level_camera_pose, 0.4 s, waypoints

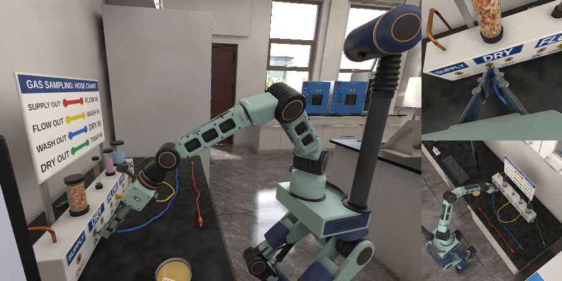R -290 396 496, -63 77 -7, -12 -1 99, 14. Base. Camera 456, 0 25 97, 100 -2 0
R428599374437577493488499599014 B500500500

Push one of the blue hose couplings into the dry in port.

R426599374436577493488499599000
